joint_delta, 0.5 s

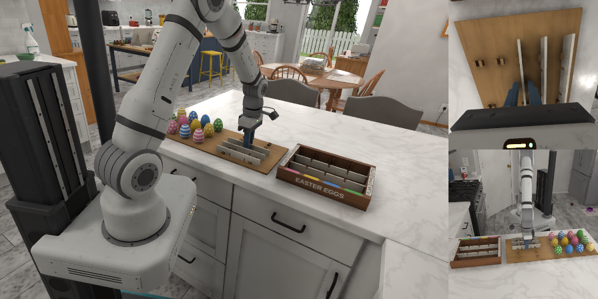R joints -60 27 110 0 43 83, 307 429 28, 0 0 -100, -39 -92 0, 19. Torso joints 508. Base. Camera 322 -434 475, -11 87 -48, 99 15 6

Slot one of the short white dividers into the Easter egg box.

R500500499500501500483 B500500500
